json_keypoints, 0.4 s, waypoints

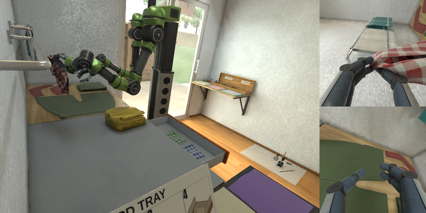R 550 -132 1021, 82 -1 -57, 33 -82 47, 32, tips 0 -25 146, 12 24 147, -12 24 147. L 654 210 1213, 69 -71 16, 11 -12 -99, 0, tips 0 7 146, 12 -7 147, -12 -5 147. Base. Camera 473 1374 1382, -38 -85 -36, -92 36 12
{"right": {"points": [451.4, -131.5, 1089.5, 541.3, -110.8, 1008.5, 558.2, -153.3, 1033.1], "thumb": [0.0, -25.2, 145.6], "index": [11.5, 24.0, 146.8], "middle": [-11.5, 23.7, 146.7]}, "left": {"points": [570.8, 294.4, 1193.6, 654.8, 208.6, 1203.0, 652.7, 211.0, 1222.7], "thumb": [0.0, 6.6, 145.8], "index": [11.5, -6.6, 147.3], "middle": [-11.5, -4.9, 146.8]}, "base": [0.0, 0.0, 0.000]}

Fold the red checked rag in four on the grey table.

{"right": {"points": [451.4, -131.5, 1089.5, 541.3, -110.9, 1008.6, 558.2, -153.2, 1033.0], "thumb": [0.0, -25.3, 145.6], "index": [11.5, 24.2, 146.8], "middle": [-11.5, 23.8, 146.6]}, "left": {"points": [574.3, 285.3, 1198.5, 658.9, 200.3, 1209.2, 656.6, 202.8, 1228.9], "thumb": [0.0, -25.9, 123.9], "index": [11.5, 20.4, 131.8], "middle": [-11.5, 19.8, 132.5]}, "base": [0.1, 0.0, 0.000]}
